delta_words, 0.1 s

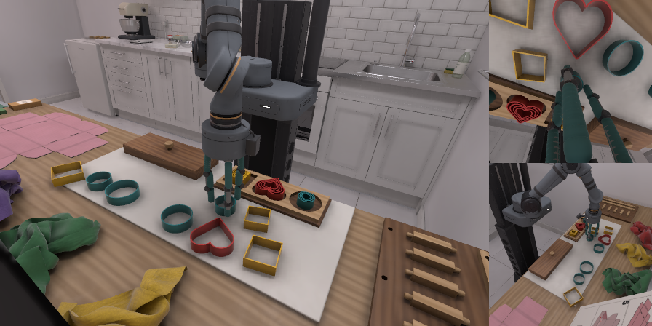R -28 402 508, 0 100 0, -75 0 -66, 60. Camera 437, 2 50 86, 100 -4 0

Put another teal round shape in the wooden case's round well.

R right 0 close 12
